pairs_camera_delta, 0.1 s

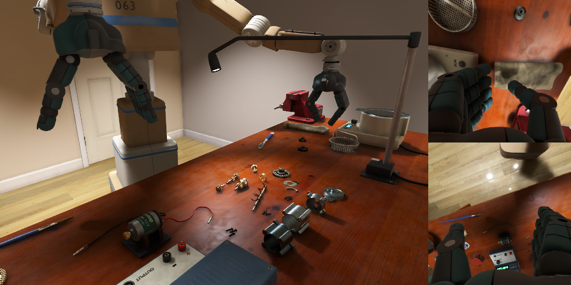R -232 -61 552, 0 94 33, 87 -16 46, 156, tips 0 -96 181, 43 93 184, 14 93 184, -14 93 184, -43 93 184. L 448 -105 1092, 2 95 32, -85 -15 50, 36, tips 0 33 180, 43 -29 183, 14 -29 183, -14 -29 183, -43 -29 183. Camera 1094, 0 -94 -33

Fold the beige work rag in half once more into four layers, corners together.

R: position x=+0 y=+0 z=+0 | L: position x=+0 y=+2 z=+0 rotation rx=+0.0 ry=+0.0 rz=-0.1 grip=+1 thumb thumb_x=+0 thumb_y=+1 thumb_z=+0 index index_x=+0 index_y=+0 index_z=+0 middle middle_x=+0 middle_y=+0 middle_z=+0 ring ring_x=+0 ring_y=+0 ring_z=+0 little little_x=+0 little_y=+0 little_z=+0
